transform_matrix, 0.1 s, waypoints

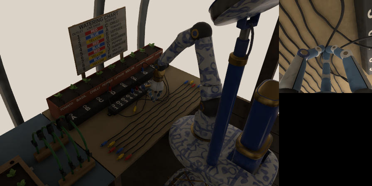R 452 -46 42, 10 7 -99, 62 -78 1, 1, tips 0 -10 148, 7 5 147, -4 6 147. Base. Camera -322 887 1037, 55 -57 -62, -73 -68 -1
matrix: 0.777 0.622 0.097 0.452 0.618 -0.783 0.070 -0.046 0.120 0.006 -0.993 0.042; gripper: 0.001; thumb: 0.000 -0.010 0.148; index: 0.007 0.005 0.147; middle: -0.004 0.006 0.147
base: 0.000 0.000 0.000

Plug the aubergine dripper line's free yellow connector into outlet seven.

matrix: 0.767 0.638 0.060 0.445 0.637 -0.770 0.046 -0.063 0.076 0.003 -0.997 0.030; gripper: 0.000; thumb: 0.000 0.004 0.141; index: -0.007 -0.004 0.138; middle: 0.009 -0.005 0.138
